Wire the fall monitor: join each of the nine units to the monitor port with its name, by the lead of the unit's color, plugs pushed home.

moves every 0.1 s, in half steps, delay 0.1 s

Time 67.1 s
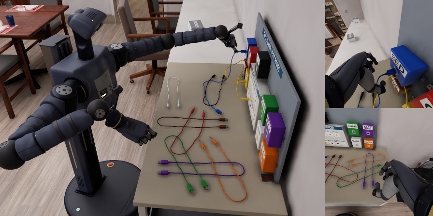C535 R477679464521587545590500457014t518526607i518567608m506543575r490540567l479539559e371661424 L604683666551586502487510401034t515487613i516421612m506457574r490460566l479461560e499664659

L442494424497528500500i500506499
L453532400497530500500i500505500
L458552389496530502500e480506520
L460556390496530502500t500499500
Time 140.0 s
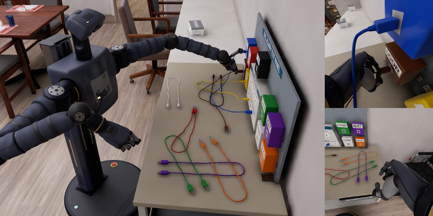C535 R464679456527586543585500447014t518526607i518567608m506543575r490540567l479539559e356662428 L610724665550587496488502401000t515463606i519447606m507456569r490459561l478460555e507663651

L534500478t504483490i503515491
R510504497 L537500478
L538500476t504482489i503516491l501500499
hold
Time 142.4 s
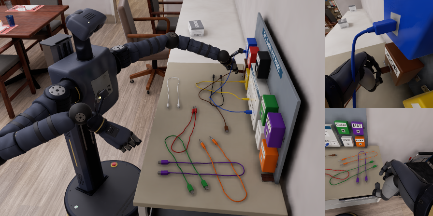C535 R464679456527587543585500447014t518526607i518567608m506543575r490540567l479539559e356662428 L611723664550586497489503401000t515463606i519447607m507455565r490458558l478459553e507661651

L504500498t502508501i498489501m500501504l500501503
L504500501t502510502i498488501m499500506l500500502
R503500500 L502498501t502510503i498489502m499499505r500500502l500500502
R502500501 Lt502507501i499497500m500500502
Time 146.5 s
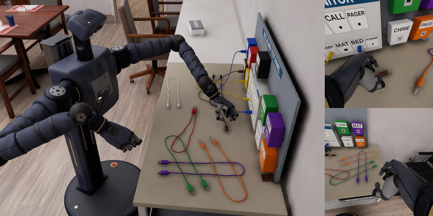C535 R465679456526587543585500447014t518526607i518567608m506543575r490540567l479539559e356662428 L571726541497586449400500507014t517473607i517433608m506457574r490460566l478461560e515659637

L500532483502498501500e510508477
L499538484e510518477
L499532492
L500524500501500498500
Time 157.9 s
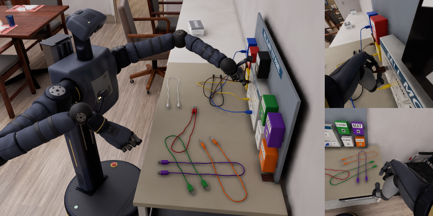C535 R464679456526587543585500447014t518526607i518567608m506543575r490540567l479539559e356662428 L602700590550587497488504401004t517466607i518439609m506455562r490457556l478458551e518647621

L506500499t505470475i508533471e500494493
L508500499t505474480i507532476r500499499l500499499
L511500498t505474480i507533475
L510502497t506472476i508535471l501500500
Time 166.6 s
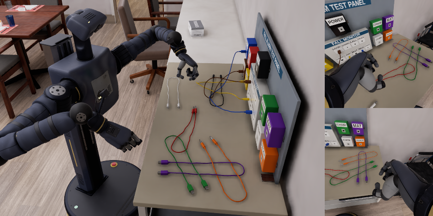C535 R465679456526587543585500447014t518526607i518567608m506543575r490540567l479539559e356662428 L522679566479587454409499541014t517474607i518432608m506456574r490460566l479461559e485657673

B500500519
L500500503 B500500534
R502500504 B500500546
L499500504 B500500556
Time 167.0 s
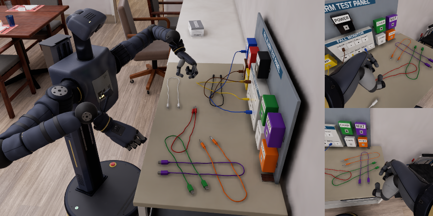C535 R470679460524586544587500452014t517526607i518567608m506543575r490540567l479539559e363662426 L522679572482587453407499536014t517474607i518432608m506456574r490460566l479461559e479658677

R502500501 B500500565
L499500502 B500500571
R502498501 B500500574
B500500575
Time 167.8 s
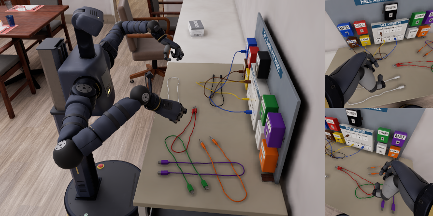C535 R506679498504587550600500491014t518526607i518567608m506543575r490540567l479539559e422662424 L507679622502586450400499495014t517474607i518432608m506456574r490460566l479461559e426658701

B500500541
R500500497 L501500498 B500500529
B500500515
R498500496 L502500497
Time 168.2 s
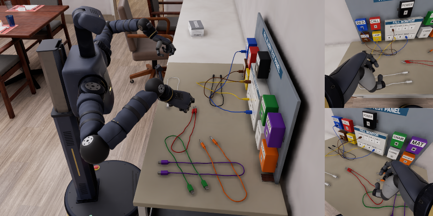C535 R513679513498587550600500504014t518526607i518567608m506543575r490540567l479539559e439662428 L499679636509586450402499482014t517474607i518432608m506456574r490460566l479461559e407658703

hold
hold
hold
hold
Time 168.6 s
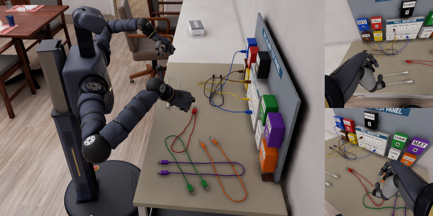C535 R513679513498587550600500504014t518526607i518567608m506543575r490540567l479539559e440662429 L498679637509587451402499481014t517474607i518432608m506456574r490460566l479461559e407658703

R518526493500496500500
R538552486500492500500
R554576481503488500500
R566588479503486500500
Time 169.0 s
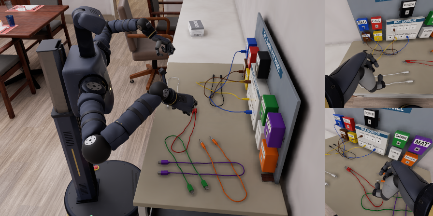C535 R517684512496587550600500507014t518526607i518567608m506543575r490540567l479539559e440663429 L498679637509587451402499481014t517474607i518432608m506456574r490460566l479461559e407658703

R570598477503486500500
R570602477503484500500
R564602478503484500500
R553596482501488498500
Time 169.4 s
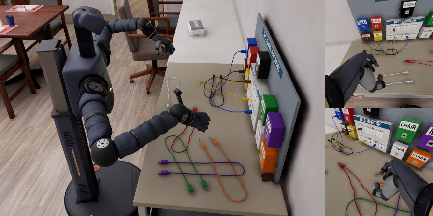C535 R531705507490585551598500519014t518526607i518567608m506543575r490540567l479539559e447669431 L498679637509587451402499481014t517474607i518432608m506456574r490460566l479461559e407658703

R531580488500492500500
R511560496
R501536498
R500520500
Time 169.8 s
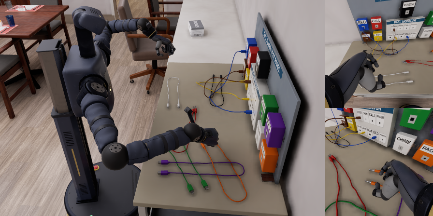C535 R539723505486585551597501526014t518526607i518567608m506543575r490540567l479539559e452676434 L499679637509587451402499481014t517474607i518432608m506456574r490460566l479461559e407658703

hold
R500502500500498500500
R500500500
hold
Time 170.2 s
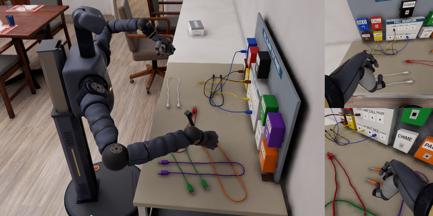C535 R539725505486585551597500526014t518526607i518567608m506543575r490540567l479539559e453677434 L498679637509587451402499481014t517474607i518432608m506456574r490460566l479461559e407658703

hold
R498518509497500498500
R498536516492500497500
R498540513
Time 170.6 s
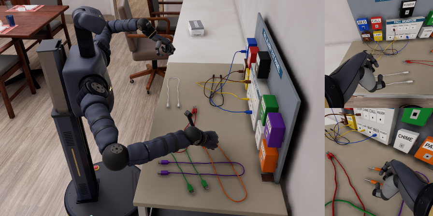C535 R539727505486585550596500526014t518526607i518567608m506543575r490540567l479539559e453678435 L498679637509587451402499481014t517474607i518432608m506456574r490460566l479461559e407658703

R500534507496500499500
R500526503
R500518500
R498510499
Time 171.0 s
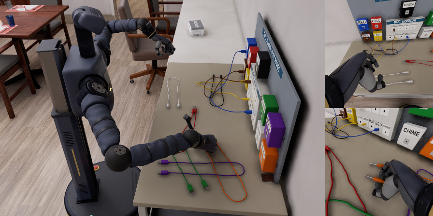C535 R539734507487587547596500527014t518526607i518567608m506543575r490540567l479539559e454680436 L498679637509587451402499481014t517474607i518432608m506456574r490460566l479461559e407658703

R500504500
hold
Rt500504500i500496500
R500500500t500505500i500495500
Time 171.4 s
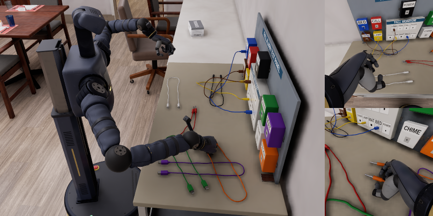C535 R539736507487587547596500527014t518526607i518567608m506543575r490540567l479539559e454681436 L498679637509587451402499481014t517474607i518432608m506456574r490460566l479461559e407658703

Ri500495500
Rt500503500i501495500
Ri501495500
Rt500502500i501495500
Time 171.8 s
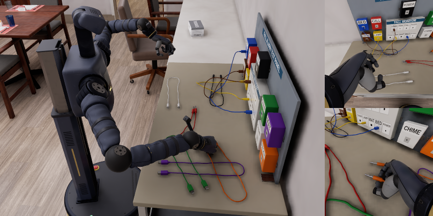C535 R539736507487587547596500527007t518531607i518562608m506543574r490540567l479539559e454681436 L498679637509587451402499481014t517474607i518432608m506456574r490460566l479461559e407658703

Rt499502500i500495500
Rt499503500i500495500
Rt500502499i500497499r500500499
Rt501507496i502493495m500500497r500500497l500500498
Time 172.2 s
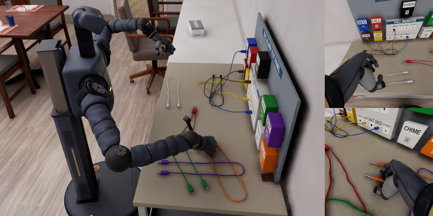C535 R539736507487587547596500527002t517533607i518557609m506543574r490540567l479539559e454681436 L498679637509587451402499481014t517474607i518432608m506456574r490460566l479461559e407658703

Rt501511494i502489493
Rm500500497r500500497l501500497
Rt501506497i502493497m500500497r500500497
R500494500t500505498i501494498m500500497r500500497l501501498
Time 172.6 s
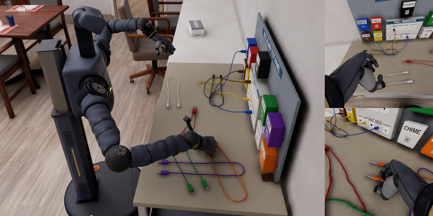C535 R539736507487587547596500527001t517534606i519556608m506543572r490540564l479539557e454681436 L498679637509587451402499481014t517474607i518432608m506456574r490460566l479461559e407658703

R500486500i501494497m500500497r500500497l501501498
R500476500m500500497r500500497l500500498e498488496
R500470500t501505497m500500497l500500498e501482496
R500454500m500500497r500501497l500500498
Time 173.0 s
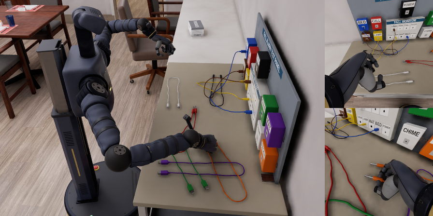C535 R539733507487587547596500527001t517534606i518556608m506544568r490540560l479540554e454679436 L498679637509587451402499481014t517474607i518432608m506456574r490460566l479461559e407658703

R499440502
R499432502m500501498l500501499
R498434499
R500456500m500501498r499501499l500501499
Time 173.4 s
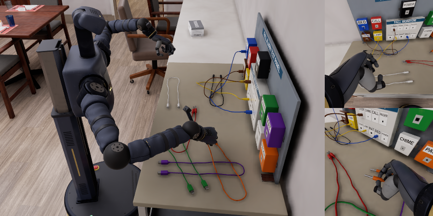C535 R539721507487587547596500526001t518534606i518556608m506544565r490541557l479540552e454675435 L498679637509587451402499481014t517474607i518432608m506456574r490460566l479461559e407658703

hold
hold
Rr500502499l500501500
hold
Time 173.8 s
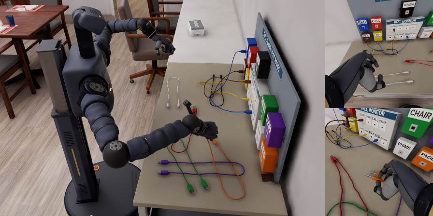C535 R539716507487587547596500527001t518534606i518556608m506545563r490541557l478541551e454674434 L498679637509587451402499481014t517474607i518432608m506456574r490460566l479461559e407658703

R500494500
R500468500
R500438500
R498418499499508504500
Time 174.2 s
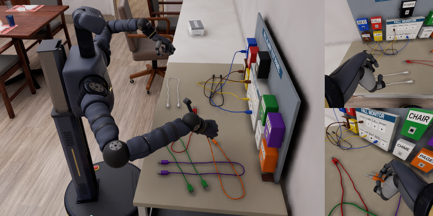C535 R539711507487587547596500527001t518534606i518556608m506545563r490543556l478542551e454674434 L498679637509587451402499481014t517474607i518432608m506456574r490460566l479461559e407658703

R498410499497520510500
R500400500496534515500
R500392500497546520500t500506497i502493496
R495386496498550523500t500508496i502491495
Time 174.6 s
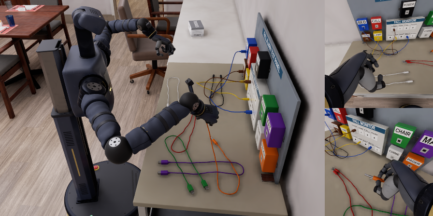C535 R539691507489587548599509508001t518534606i518556608m506545563r490543556l478542551e456669435 L498679637509587451402499481014t517474607i518432608m506456574r490460566l479461559e407658703

R487388490499552524500t500509495i502490494
R472396477504552525500t500510495i501489493e522458511 Le502500501
R460412460506552525500t501511494i502488492
R463454435506552525500t501512494
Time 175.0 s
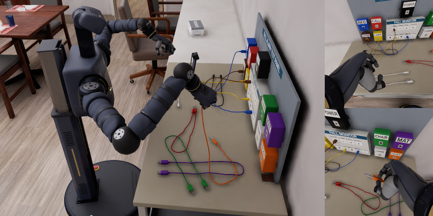C535 R535667504493585553592526470001t517534606i518556608m506545563r490543556l478542551e463662438 L499679637509587451402499481014t517474607i518432608m506456574r490460566l479461559e407658703

R484500418509552524500
R525536419513550522500
R559556431514550521500t501510495i503489494
R575570446516550519500t500509495i502490494
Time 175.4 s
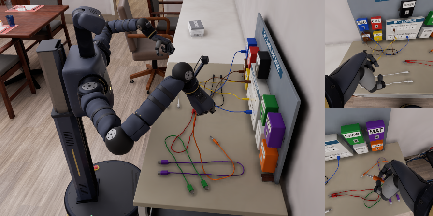C535 R535668488501579561568544442001t518534606i519556608m506545563r490543556l478542551e458660436 L498679636509587451402500481014t517474607i518432608m506456574r490460566l479461559e407658703

R577576457517552518500t501510494i500489493
R574582465518552516500t503512493i497489492
R570586473519552512500i501487492
R566592479520552510500
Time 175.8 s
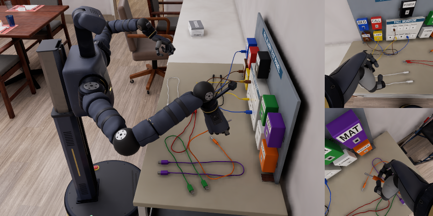C535 R552685479516571568536560429001t517534606i518556608m506545563r490543556l478542551e463664438 L498679637509587451402499481014t517474607i518432608m506456574r490460566l479461559e407658703

R562594487521552508500i503488492
R562594491522552507500
R558592493522550504500
R551584495517540500500
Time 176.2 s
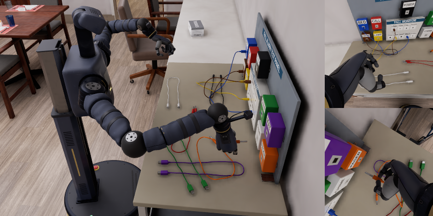C535 R567705476538562569503573432001t518534606i518556608m506545563r490543556l478542551e469670443 L498679637509587451402499481014t517474607i518432608m506456574r490460566l479461559e407658703

R544570495513528500500
R538556496507516500500
R531546498
R520530500
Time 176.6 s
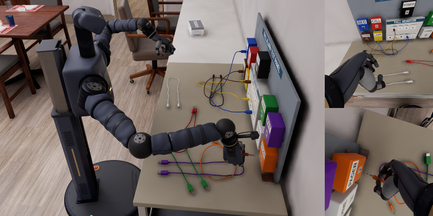C535 R577719475550556566491579439001t518534606i518556608m506545563r490543556l478542551e474677448 L498679637509587451402499481014t517474607i518432608m506456574r490460566l479461559e407658703

R510514497t500510495i502489493
R504504498t500506497i501493496l500500499
Rt500505498i501494497
hold
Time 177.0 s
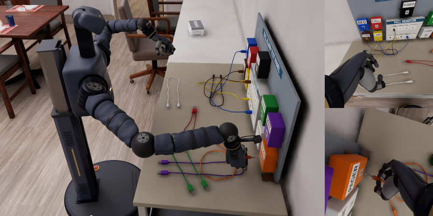C535 R579722475550557566491579439001t517534606i519556608m506545563r490543556l478542551e476678450 L498679637509587451402499481014t517474607i518432608m506456574r490460566l479461559e407658703

Ri501494496
hold
hold
hold
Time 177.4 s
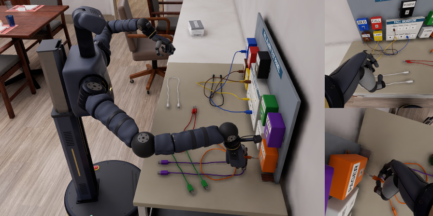C535 R579722475550557565491579439001t517534606i519556608m506545563r490543556l478542550e476678450 L498679637509587451402499481014t517474607i518432608m506456574r490460566l479461559e407658703

hold
R504504501500498497500
R510506503
R512504501498498499500
R512500501
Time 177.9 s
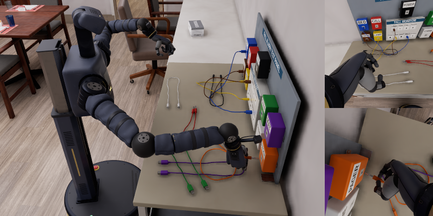C535 R580723475550556566493579439001t517534606i519556608m506545563r490543556l478542550e477679451 L498679637509587451402499481014t517474607i518432608m506456574r490460566l479461559e407658703

R508500499
R507500498
R506500499
R503498500
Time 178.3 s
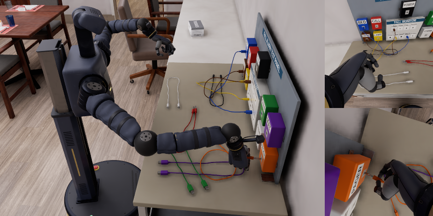C535 R582723475550557566493578438001t517534606i519556608m506545563r490543556l478542550e479679453 L498679637509587451402499481014t517474607i518432608m506456574r490460566l479461559e407658703

R501498498
R501498496
R502496497
R502496497
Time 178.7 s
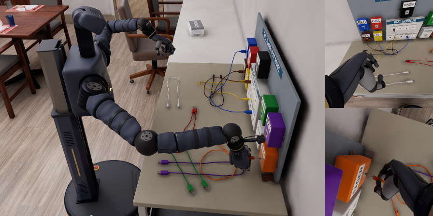C535 R582723475550557566493578438001t517534606i519556608m506545563r490543556l478542550e479679453 L498679637509587451402499481014t517474607i518432608m506456574r490460566l479461559e407658703

R501498496
R501498496
R502498497
R503498500
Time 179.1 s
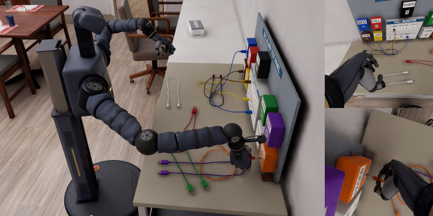C535 R583722474550556566493578438001t517534607i518556608m506545563r490543556l478542550e480678454 L498679637509587451402499481014t517474607i518432608m506456574r490460566l479461559e407658703

hold
hold
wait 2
R500500500
R504500498t501509495i502490494m500500501r500500501l501499501
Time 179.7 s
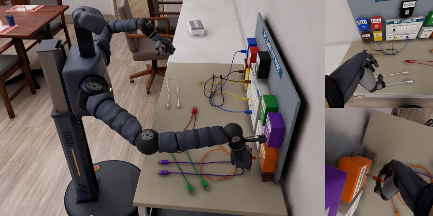C535 R583722474550557566493578438001t517534607i518556608m506545563r490543556l478542550e480678454 L498679637509587451402499481014t517474607i518432608m506456574r490460566l479461559e407658703

R511500498t502515491i503485490
R516500499t502517490i504484489l501500501
R517500498i504483488
R518498496t503520488i504480486m500500499r500500499
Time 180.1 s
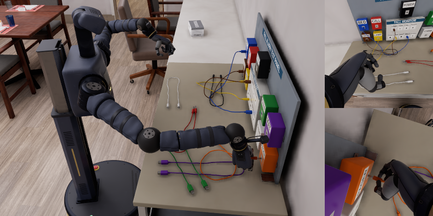C535 R585722474550557566493578438001t517535606i518556608m506545563r490543557l478541551e482678456 L498679637509587451402499481014t517474607i518432608m506456574r490460566l479461559e407658703

R518500499t504524485i505477482
R520498497t505526482i506475479
R520498497t507529479i507472475
R521500496t508531475i508470471
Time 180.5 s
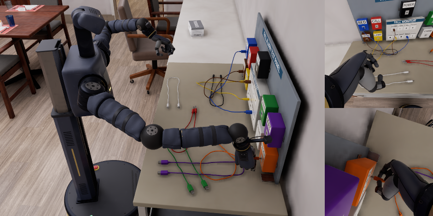C535 R588722473549557566493578438000t514535606i518557609m506545563r490543556l478542551e485677459 L498679637509586451402500481014t517474607i518432608m506456574r490460566l479461559e407658703

R522500497t508532474i508469470
R520500497
R518500493
R516502492
